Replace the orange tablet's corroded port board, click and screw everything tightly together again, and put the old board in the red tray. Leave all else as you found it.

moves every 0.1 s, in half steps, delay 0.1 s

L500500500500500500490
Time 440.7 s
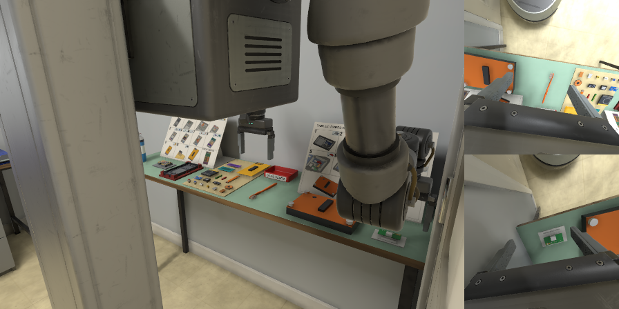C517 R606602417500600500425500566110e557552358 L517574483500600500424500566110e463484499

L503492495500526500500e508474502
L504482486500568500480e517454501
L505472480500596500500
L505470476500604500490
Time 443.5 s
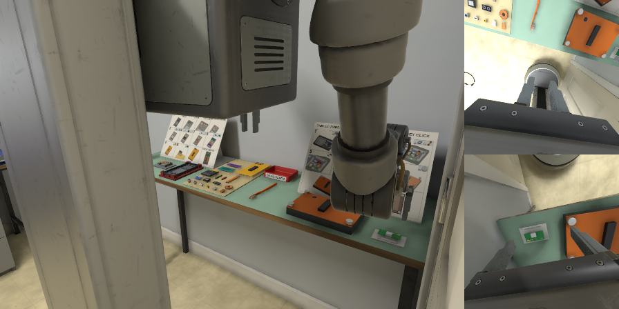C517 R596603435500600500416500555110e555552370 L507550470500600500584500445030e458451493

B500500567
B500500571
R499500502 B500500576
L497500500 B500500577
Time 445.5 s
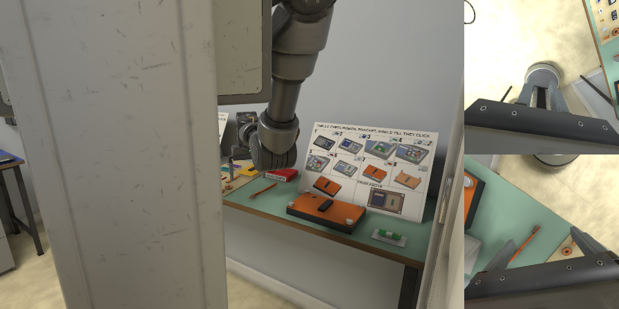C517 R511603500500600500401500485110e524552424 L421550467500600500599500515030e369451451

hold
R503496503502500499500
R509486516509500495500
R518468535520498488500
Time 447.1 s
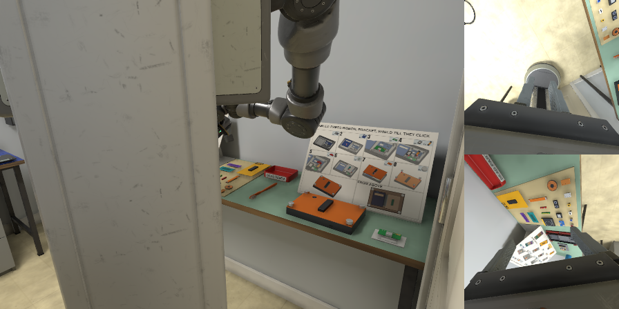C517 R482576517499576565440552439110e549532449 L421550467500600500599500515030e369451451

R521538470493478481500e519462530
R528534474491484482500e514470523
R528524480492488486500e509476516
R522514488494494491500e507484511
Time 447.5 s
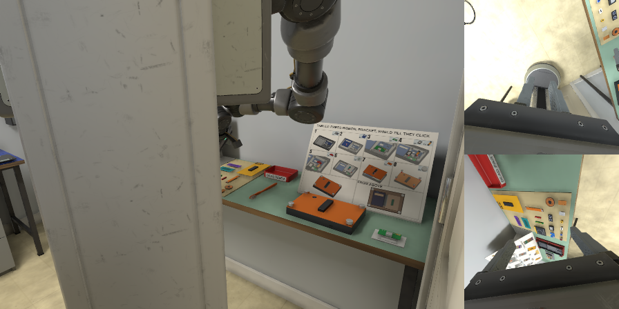C517 R488583512500579561456555429110e553525454 L421550467500600500599500515030e369451451

R511506495
R502502499
hold
hold
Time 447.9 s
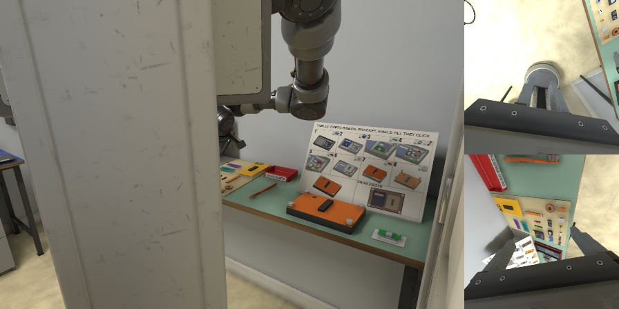C517 R489584511501580560457555428110e553524455 L421550467500600500599500515030e369451451

hold
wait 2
R490496501499498502500
R471488500498496509500e491486513
R449478497496496516500e484472527
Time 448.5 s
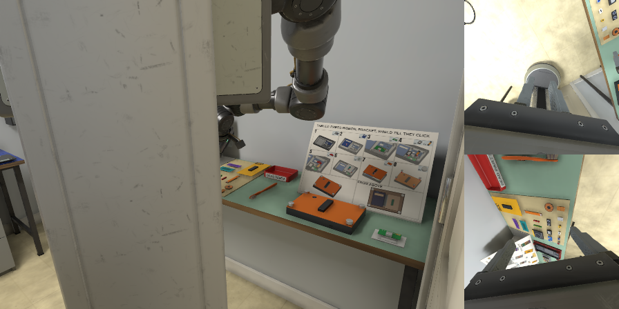C517 R486583511498580560456553427110e552523456 L421550467500600500599500515030e369451451

R430470494494494522500e478458535
R414464488488490526500e474446542
R407456477483490529500e469432548
R412454466478490527500e465420549
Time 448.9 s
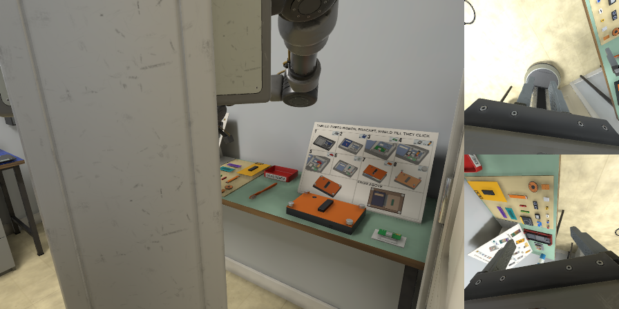C517 R469575508480583553452539421110e547512464 L421550467500600500599500515030e369451451

R424452456471492522500e464408549
R440452448465496516500e459396546
R466456445462500506500e463386541
R494460446462506496500e463382533
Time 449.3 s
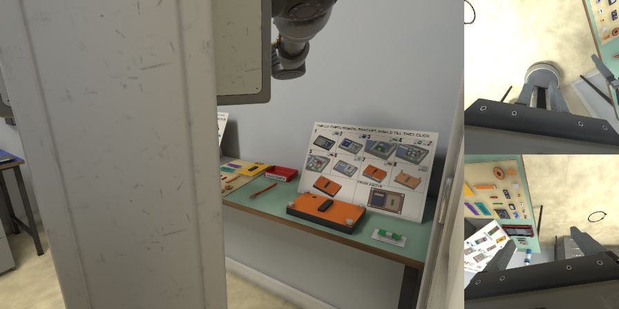C517 R456566498468589533451514414110e539491474 L421550467500600500599500515030e369451451

R518460450460512488500e465382524
R538460457462518481500e469382515
R551460466469522477500e469388506
R559462474475526476500e477402500
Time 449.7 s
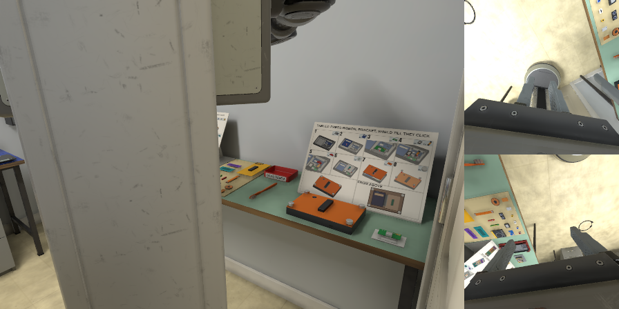C517 R463558489482598512442499419110e532467477 L421550467500600500599500515030e369451451

R559462480479526477500e478420496
R552466486484524477500e484434494
R541472491489518482500e486448493
R528482495493512489500e490468494
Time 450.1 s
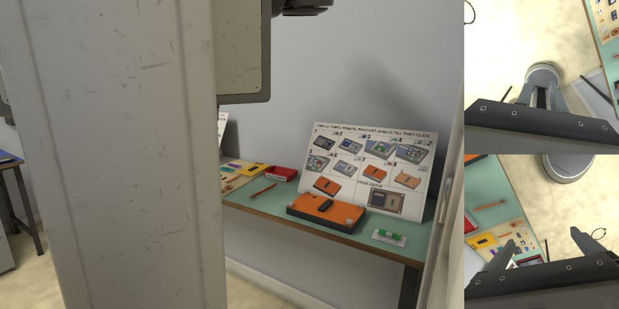C517 R474551486498600502428499430110e529453476 L421550467500600500599500515030e369451451

R512490499497506495500
R504498499
hold
hold
hold
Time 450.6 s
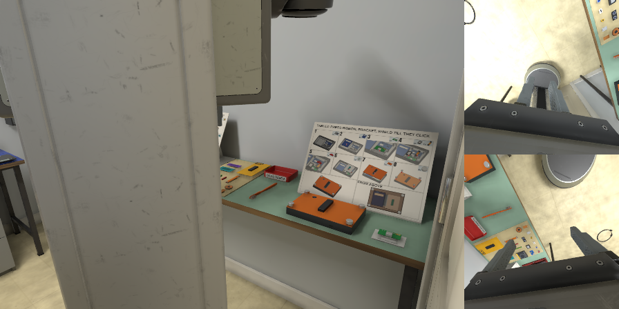C517 R475550486500600500427500432110e528451476 L421550467500600500599500515030e369451451

B503500500
B510500501
B519500501
B528500500
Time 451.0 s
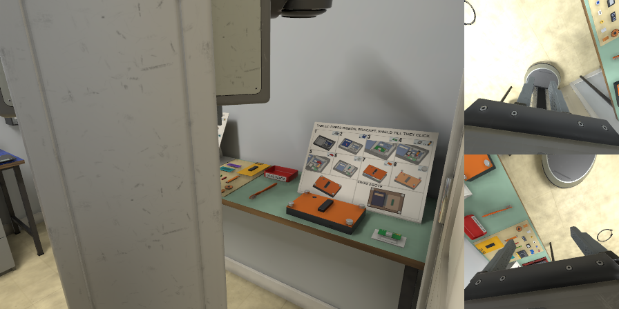C517 R475549489500600501427500432110e527451480 L420549470500600501599500515030e369451455

B536500500
B545500501
B550500501
B555500501
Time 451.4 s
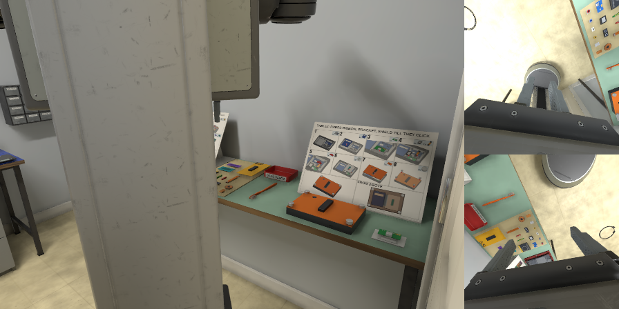C517 R472550508500600500427500432110e525451499 L417550489500600500599500515030e366451473

B559500501
B563500501
B564500501
B563500501
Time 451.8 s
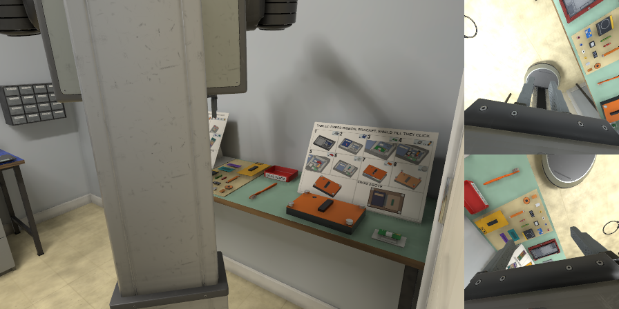C517 R467550535500600500427500432110e520451525 L412550515500600500599500515030e361451499

B562500501
B560500501
B554500501
B550500501
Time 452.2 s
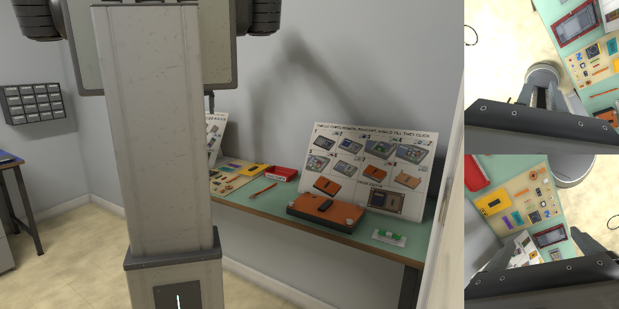C517 R463550561500600500427500431110e516451551 L408550541500600500599500516030e357451525

B543500501
B536500501
B528500500
B519500500
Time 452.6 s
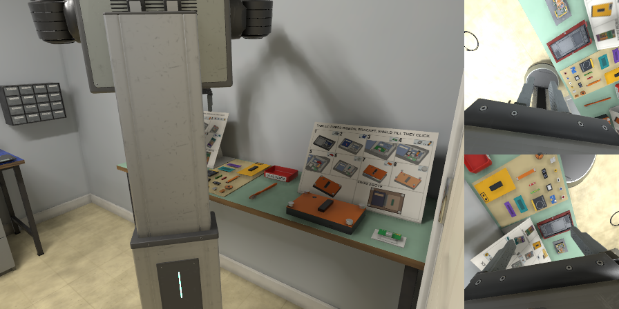C517 R460550577500600500427500431110e513451567 L405550557500600500599500516030e354451540

B509500500
B502500498
B500500493
B500500486
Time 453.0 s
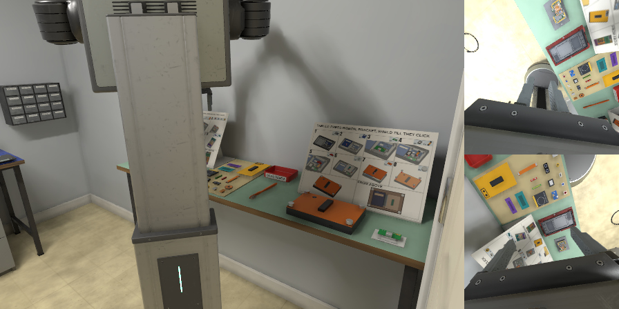C517 R460550578500600500427500432110e513451569 L406550559500600500599500515030e355451543

B499500480
L504502505 B500500473
B500500466
R504500499 B500500459
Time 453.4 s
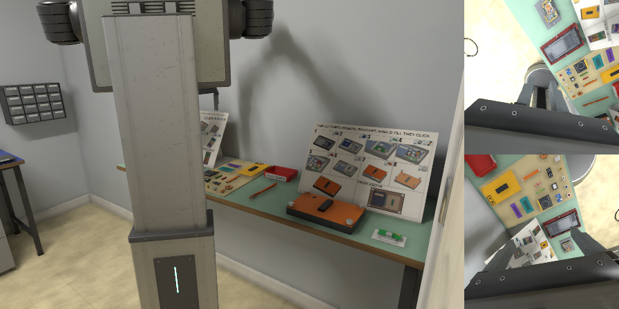C517 R470550578500600500422500438110e523451564 L415550563500600500600500507030e363451551

B500500455
B500500449
B500500444
B500500438
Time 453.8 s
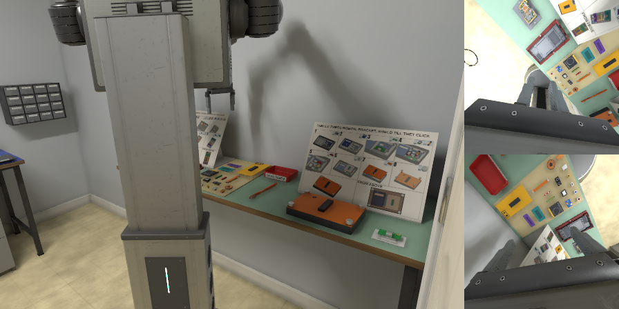C517 R490550573500600500413500450110e540451552 L432550567500600500600500492030e379451563

R503500501 L503500501 B500500433
B500500430
B500500427
B500500424
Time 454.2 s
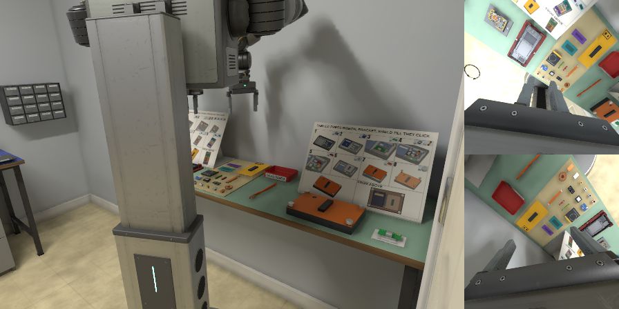C517 R516550563500600500405500470110e560451532 L458550570500600500596500471030e405451577

B500500421
B500500419
B500500418
B500500416
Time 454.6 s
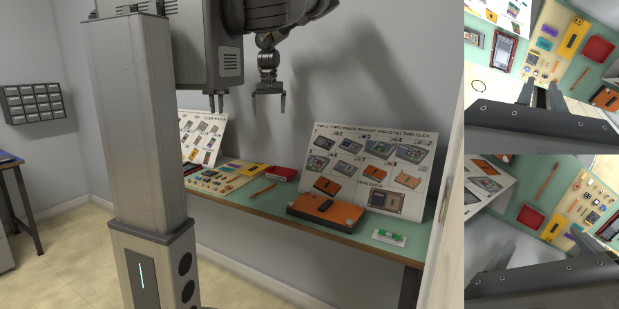C517 R542550545500600500400500494110e577451503 L488550565500600500586500449030e438451585

B500500416
B500500415
B500500417
B500500416
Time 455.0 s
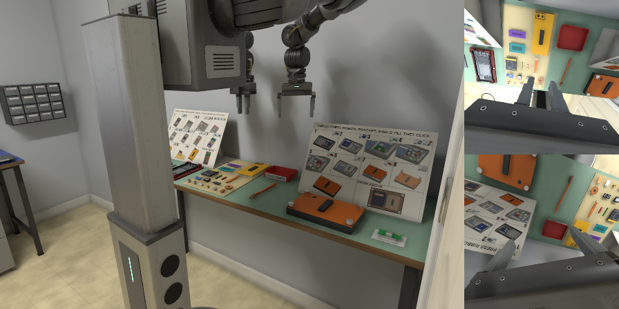C517 R564550519500600500402500520110e587451470 L517550552500600500570500429030e474451584

B500500420
B500500422
B500500423
B500500427
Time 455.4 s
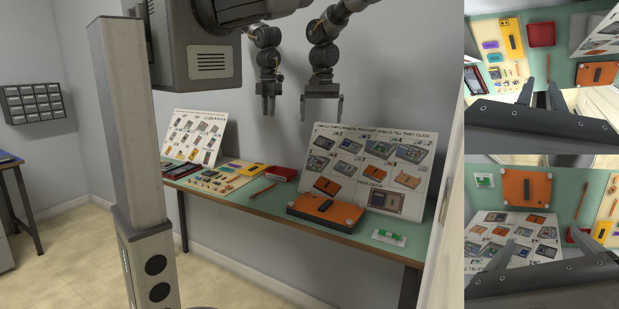C517 R578550491500600500409500542110e588451438 L540550534500600500551500414030e506451576

B500500432
B500500436
B500500439
B500500444
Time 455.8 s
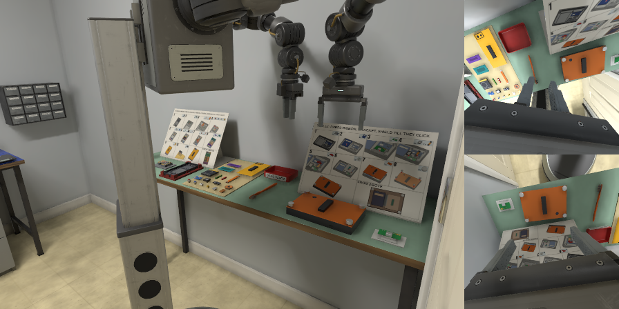C517 R584550465500600500420500559110e584451411 L555550516500600500533500406030e530451563

B500500450
B500500456
R498498502 B500500462
L498500502 B500500468
